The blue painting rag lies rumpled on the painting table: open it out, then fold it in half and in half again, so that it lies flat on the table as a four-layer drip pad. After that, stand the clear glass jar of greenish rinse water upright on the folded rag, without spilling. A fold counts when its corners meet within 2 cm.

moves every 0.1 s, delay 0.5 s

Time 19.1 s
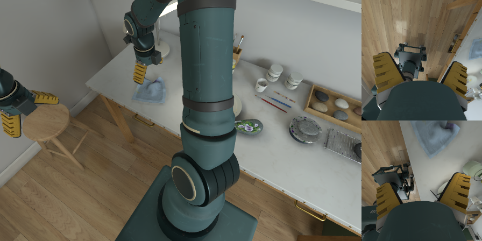C559 R474629386500600500552500586087e511523336 L402612325500600500552500586087e427530251

hold
R498508505500496500500
R496521513500490500500
R494536522500485500500
R492546529500481500500
R492545528500480500500
R493541525500481500500
R496527517501488500500
R498512507501495500500
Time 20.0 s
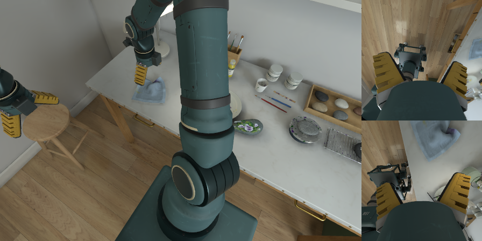C559 R472635390500600500543500590087e509526339 L402612325500600500552500586087e427530251

hold
hold
R499502500500500500485
R496511496501500500500
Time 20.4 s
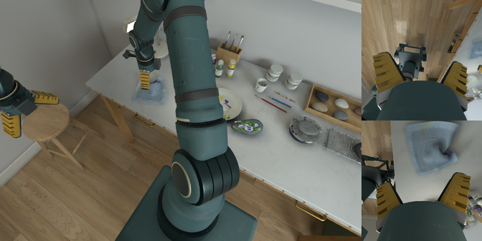C559 R469653401500600499517501599087e502540353 L402612325500600500552500586087e427530251

R493521491502500500462
R490530487503500500500
R489535487504500500460
R490539488504500500481
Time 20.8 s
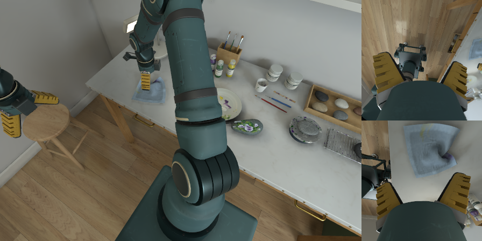C559 R469654402500600500515500599087e501543355 L402612325500600500552500586087e427530251

R492538490503500500500
R496532495
R499523499
R501515500
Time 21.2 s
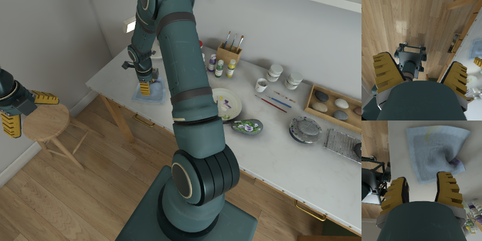C559 R466665398500600503515497599044e497547356 L402612325500600500552500586087e427530251

R501508500
hold
hold
hold
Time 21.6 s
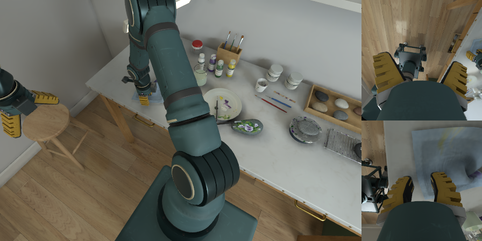C559 R463680394501600507514493599037e487556359 L402612325500600500552500586087e427530251

R500502502500500500490
R501502504500500500482
R501502506
R501502507501500500474
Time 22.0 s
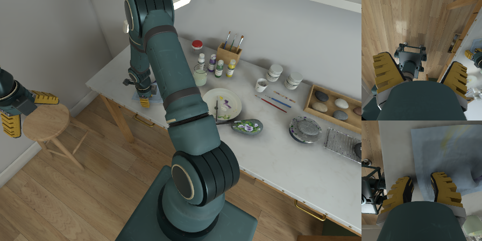C559 R463682394500600507515493599037e486559360 L402612325500600500552500586087e427530251

R501502507
R501502505500500500491
R501501505500500500492
R501502504500500500494
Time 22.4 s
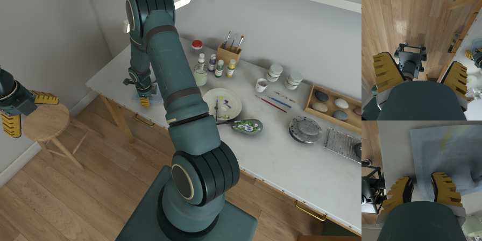C559 R463682395500600506514494599039e487559361 L402612325500600500552500586087e427530252

R500501502
R500501501
hold
hold
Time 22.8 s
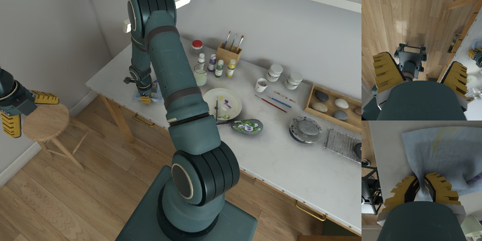C559 R463682398500600507515493599008e487560361 L402612325500600500552500586087e427530251

R500491502501500499500
R500480505502500499500
R500472506503500500490
R502470506503500500500
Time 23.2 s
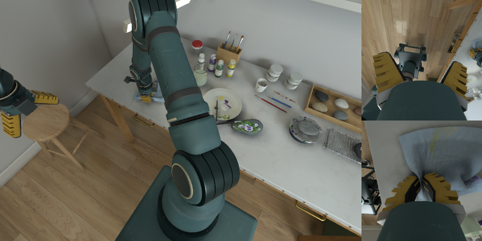C559 R464683398500600507515493599006e488560361 L402612325500600500552500586087e427530251

R502470506503500499500
R502472505502499499500
R505488497497495500500
R509507489492491501500
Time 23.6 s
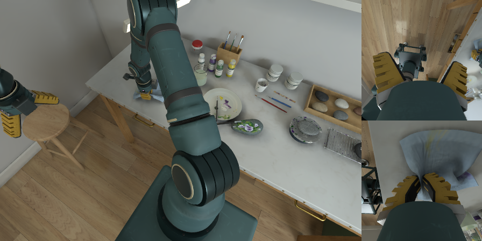C559 R464677400501600509515491598006e488557360 L402612325500600500552500586087e427530251

R512520486491490500500
R513523484492490500500
R515521483495491501500
R519519484498491501500
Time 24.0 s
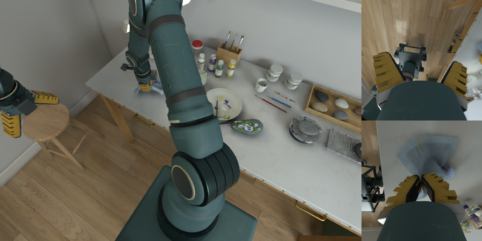C559 R465665402501599513513487598002e491548356 L402612325500600500552500586087e427530251

R519517486500492500500
R516514488500493500500
R508508493
R503503497
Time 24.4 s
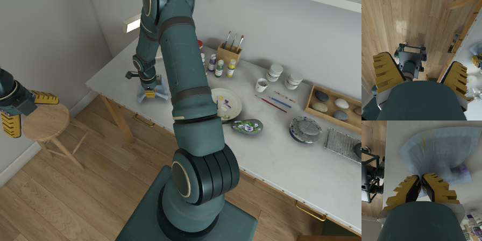C559 R470673395500600501498499600002e497552360 L402612325500600500552500586087e427530251

hold
hold
R500500501500500500540
hold
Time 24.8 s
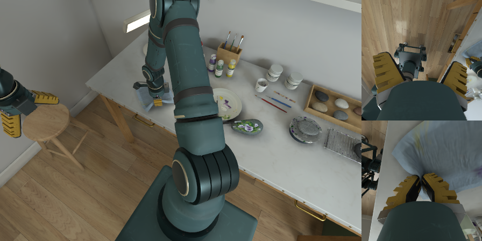C559 R477680389499600500487500599002e500554362 L402612325500600500552500586087e427530251

R500500500
hold
hold
hold
R500498500
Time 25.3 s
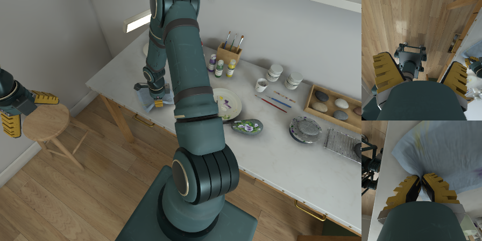C559 R477680389499600500487500599002e500554362 L402612325500600500552500586087e427530251

R500486500
R500473499500499499496
R502461495500496499500
R505455491500493500500
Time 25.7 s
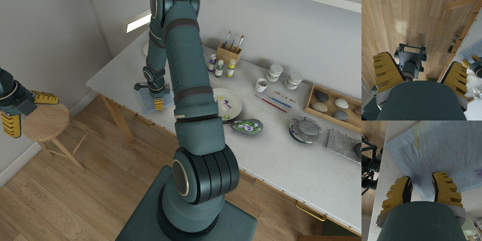C559 R477680389499600500487500599042e500554362 L402612325500600500552500586087e427530251

R507457489500491500500
R507464489500491500500
R504479492499494500496
hold
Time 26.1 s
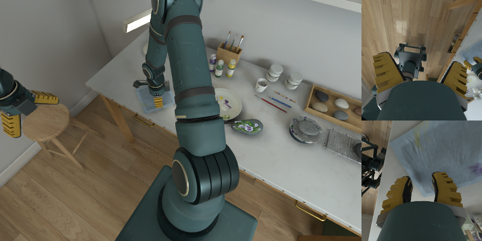C559 R478674389500600500487500599042e502550359 L402612325500600500552500586087e427530251

R500500500
hold
hold
hold
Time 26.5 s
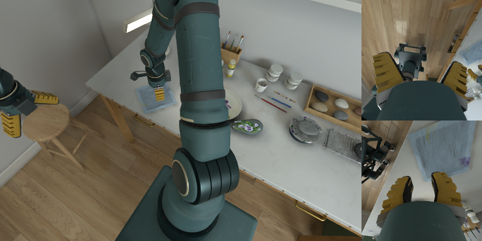C559 R480656385500600501475499597040e509536350 L402612325500600500552500586087e427530251

hold
R498517502500497500491
R497534504501494500484
R497546505500493500500
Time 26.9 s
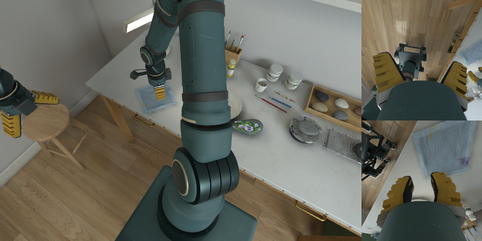C559 R480654384500600500473500596037e511534349 L402612325500600500552500586087e427530251

R496550504500492500500
R498543502
R499534500501498500500
R500520500
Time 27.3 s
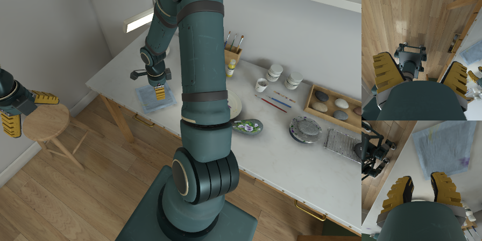C559 R480657384500600500471500596037e509536351 L402612325500600500552500586087e427530252

R500509501500500500492
R499503501
R499502502500500500490
R499502503
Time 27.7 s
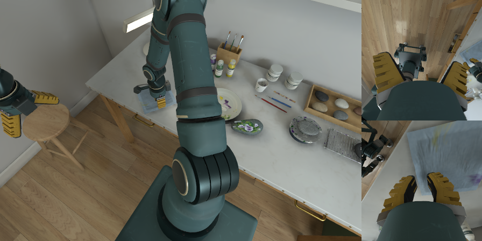C559 R479677386500600500462500593024e503551360 L402612325500600500552500586087e427530251

R499502503
R499502503500500500492
R499502503500500500492
R499502502499500500495
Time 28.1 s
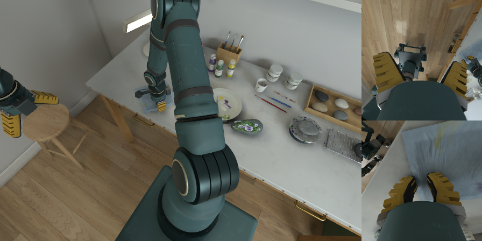C559 R479682386500600500462500592023e500555362 L402612325500600500552500586087e427530251

R500502501499500500495
hold
hold
R499492502502501501500
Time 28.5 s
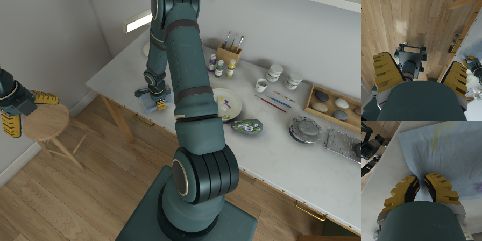C559 R478682388500600501462499592010e500556363 L402612325500600500552500586087e427530251

R498481505505501501500
R497473509503501500500
R496471511499501500500
R495473516496501499500
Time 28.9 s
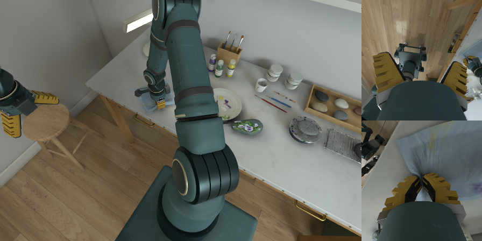C559 R478682388500600500461499592004e501556363 L402612325500600500552500586087e427530251

R494475520496501498500
R492481522496501498500
R491490522496501499500
R492501523496501499500
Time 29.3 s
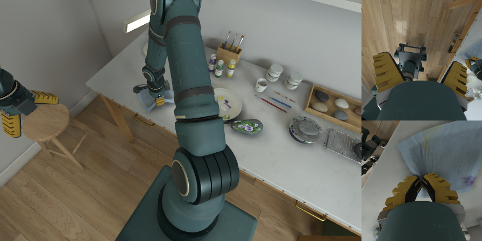C559 R477675390499600505462495593004e502551360 L402612325500600500552500586087e427530251

R492510522496501498500
R493516519497501498500
R494520516498501499500
R496521513498501499500
